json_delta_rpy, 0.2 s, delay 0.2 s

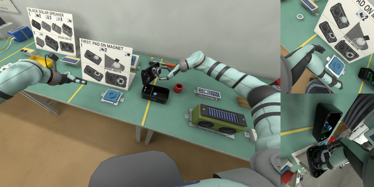R 570 -193 137, 64 73 -24, -75 53 -40, 41, tips 13 10 105, 19 63 105, 3 64 106. L 522 198 156, -4 -87 -49, -66 -35 66, 81, tips 13 20 97, 17 -99 98, 4 -100 99. Base. Head -8 47. Camera 140 -12 553, 57 -10 -81, -15 -99 2

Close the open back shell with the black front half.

{"right": {"position": {"x": 0.5, "y": 3.9, "z": 4.7}, "rotation": {"roll": 1.6, "pitch": -5.9, "yaw": 4.2}, "grip": 0.32}, "left": {"position": {"x": 7.0, "y": -37.8, "z": -1.5}, "rotation": {"roll": -4.5, "pitch": 6.4, "yaw": 1.7}, "thumb": {"thumb_x": 0.1, "thumb_y": -2.7, "thumb_z": 1.7}, "index": {"index_x": 0.0, "index_y": 1.5, "index_z": 0.5}}}
